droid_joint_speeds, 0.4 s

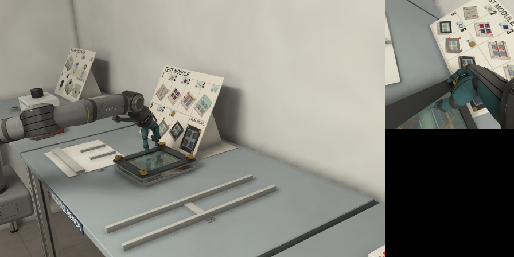R joints 59 75 82 83 -68 48 -10, 605 -46 51, 0 0 -100, 86 50 0, 35, tips 13 5 105, 14 68 106, 5 36 62. Torso joints 525. Base. Camera -25 -1369 565, 49 82 -30, 84 -54 -8

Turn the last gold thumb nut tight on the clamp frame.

[-0.15, 0.08, 0.00, -0.32, 0.06, 0.08, -0.19, 0.53, 0.000, 0.000, 0.000, -0.003, 0.013, -0.001, 0.000, 0.000, 0.000, 0.000, 0.000, 0.000, 0.000]
